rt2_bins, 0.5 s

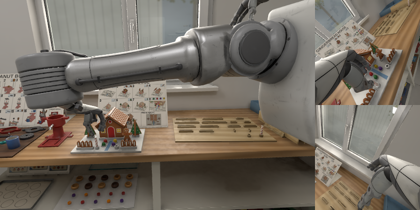R 539 -53 1395, 17 28 -94, 98 4 19, 104, tips 9 -10 133, 25 112 135, 7 113 135, -11 113 131. L 487 629 951, 8 -6 -99, -75 65 -10, 31, tips 15 -27 134, 26 -75 135, 6 -74 135, -11 -43 71. Base. Camera -309 477 1281, 95 -15 -27, -16 -99 -2

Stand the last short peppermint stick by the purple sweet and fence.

0 128 128 128 128 128 128 0 128 128 128 128 128 128 128 128 128 128 128 128 123 37 140 130 128 89 179 128 128 128 128 128 128 128 128 128 128 128 128 128 128 128
